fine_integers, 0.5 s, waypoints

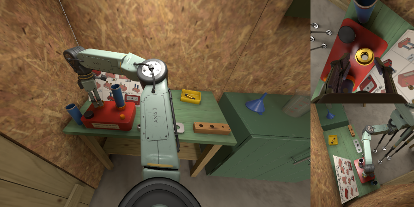R 691 378 937, 1 0 -100, 86 51 0, 66. Base. Head 5 43. Camera 239 7 1354, 73 6 -68, 9 -100 0
69076,37813,93741,15591,27209,37,6643,0,0,0,866,7438

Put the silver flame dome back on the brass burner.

63053,30137,96732,4029,31116,-27,5145,-1,0,-1,870,7437
